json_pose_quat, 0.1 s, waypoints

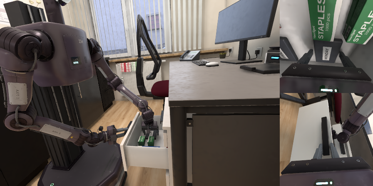R 282 105 131, 76 64 -12, 16 0 99, 25. L 420 260 19, 0 37 -93, -100 -1 0, 90. Camera 584 -628 609, -23 93 -28, 97 21 -10
{"right": {"position": [0.282, 0.105, 0.131], "rotation": [0.250, 0.351, 0.662, 0.614], "gripper": 0.025}, "left": {"position": [0.420, 0.260, 0.019], "rotation": [0.134, -0.697, 0.692, 0.134], "gripper": 0.090}}

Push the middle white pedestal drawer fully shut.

{"right": {"position": [0.282, 0.107, 0.132], "rotation": [0.241, 0.352, 0.664, 0.614], "gripper": 0.012}, "left": {"rotation": [0.140, -0.698, 0.691, 0.128], "gripper": 0.096}}
